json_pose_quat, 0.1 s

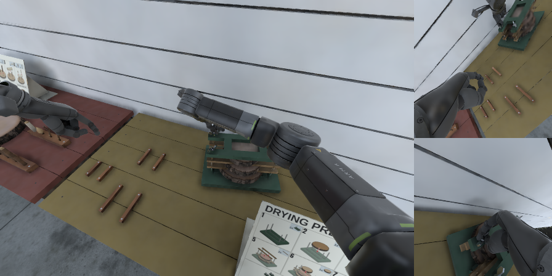R 569 -48 193, 2 0 -100, 53 -85 1, 0, tips 0 53 116, 21 42 120, 9 60 126, -10 42 56, -22 42 51. L 401 371 337, -17 12 -98, -80 56 21, 0, tips 33 -78 94, 28 -110 121, 5 -40 64, -10 -37 59, -22 -37 55. Base. Camera 78 0 684, 68 -3 -73, -4 -100 0
{"right": {"position": [0.569, -0.048, 0.193], "rotation": [0.000, 0.962, 0.273, 0.010], "gripper": 0.000, "thumb": [0.000, 0.053, 0.116], "index": [0.021, 0.042, 0.120], "middle": [0.009, 0.060, 0.126], "ring": [-0.010, 0.042, 0.056], "little": [-0.022, 0.042, 0.051]}, "left": {"position": [0.401, 0.371, 0.337], "rotation": [0.048, 0.461, -0.881, -0.093], "gripper": 0.000, "thumb": [0.033, -0.078, 0.094], "index": [0.028, -0.110, 0.121], "middle": [0.005, -0.040, 0.064], "ring": [-0.010, -0.037, 0.059], "little": [-0.022, -0.037, 0.055]}, "base": [0.000, 0.000, 0.000]}

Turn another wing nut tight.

{"right": {"position": [0.561, -0.047, 0.191], "rotation": [0.001, 0.975, 0.221, 0.002], "thumb": [0.018, 0.075, 0.105], "index": [0.019, 0.035, 0.117], "middle": [0.004, 0.034, 0.113], "ring": [-0.011, 0.042, 0.057], "little": [-0.021, 0.041, 0.052]}, "left": {"position": [0.400, 0.372, 0.337], "rotation": [0.048, 0.461, -0.881, -0.092], "thumb": [0.033, -0.078, 0.095], "index": [0.029, -0.109, 0.121], "ring": [-0.010, -0.038, 0.059]}}
